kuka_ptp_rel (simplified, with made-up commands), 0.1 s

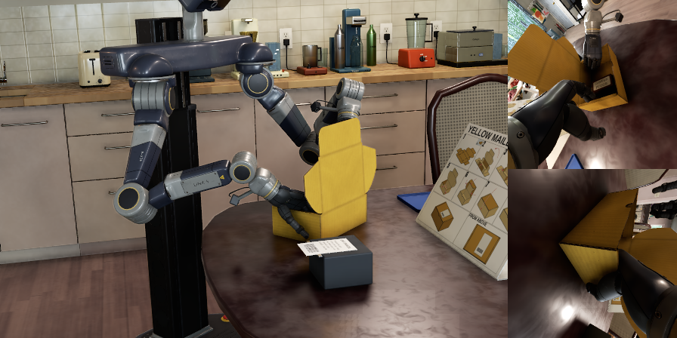R joints 55 34 -80 102 45 -58 -76, 515 -98 772, 67 -9 -74, -1 99 -13, 5, tips 12 37 123, 21 57 124, 4 57 124, -12 56 121, -28 57 109. L joints 47 42 -46 108 66 -100 -37, 438 165 881, 8 1 -100, -37 93 -2, 65, tips 15 -7 125, 24 -87 125, 6 -87 125, -10 -40 66, -21 -39 60. Torso joints 485. Base. Camera 1571 -1430 1368, -66 71 -24, 74 67 -4

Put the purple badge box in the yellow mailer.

R: GRIP(0.0)
L: PTP_REL {A1 1.41, A2 0.76, A3 1.20, A4 -2.49, A5 -0.35, A6 0.26, A7 -1.71}
L: GRIP(65.3)
